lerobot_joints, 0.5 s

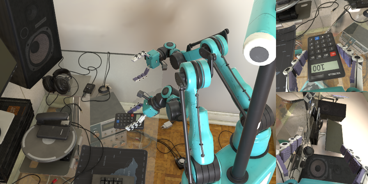R joints 15 64 134 89 102 4, 679 -97 891, 7 100 -1, 7 1 100, 116. L joints -31 30 157 135 -77 77, 516 92 800, 55 48 -69, 66 -75 0, 91. Torso joints 25. Camera -420 972 2190, 51 -52 -69, -71 -71 0
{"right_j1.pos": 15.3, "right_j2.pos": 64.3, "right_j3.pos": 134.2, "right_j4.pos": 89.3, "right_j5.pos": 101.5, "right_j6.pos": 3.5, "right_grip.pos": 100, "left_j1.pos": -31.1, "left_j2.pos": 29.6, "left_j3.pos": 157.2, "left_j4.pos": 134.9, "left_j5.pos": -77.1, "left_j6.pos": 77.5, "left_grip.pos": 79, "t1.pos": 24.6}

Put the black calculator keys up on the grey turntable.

{"right_j1.pos": 15.3, "right_j2.pos": 64.3, "right_j3.pos": 134.2, "right_j4.pos": 89.3, "right_j5.pos": 101.5, "right_j6.pos": 3.5, "right_grip.pos": 100, "left_j1.pos": -22.4, "left_j2.pos": 15.3, "left_j3.pos": 138.3, "left_j4.pos": 136.3, "left_j5.pos": -70.5, "left_j6.pos": 71.4, "left_grip.pos": 71, "t1.pos": 24.6}
